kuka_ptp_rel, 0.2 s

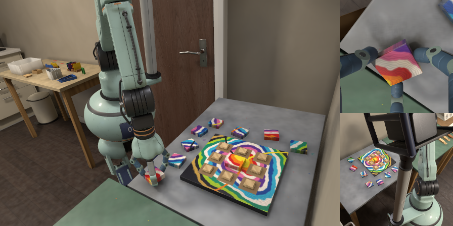R joints 16 30 122 6 20 -54, 378 -113 36, 1 -1 -100, 84 54 1, 53, tips 0 -35 146, 28 17 146, -29 18 146. Torso joints 279. Base. Camera 856 -335 525, -74 48 -48, 59 80 -11

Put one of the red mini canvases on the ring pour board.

PTP_REL {A1 -3.43, A2 -3.36, A3 -0.58, A4 -2.15, A5 4.10, A6 4.17}
GRIP(37.7)
SET_index({index_x 1.0, index_y -0.1, index_z -0.4})
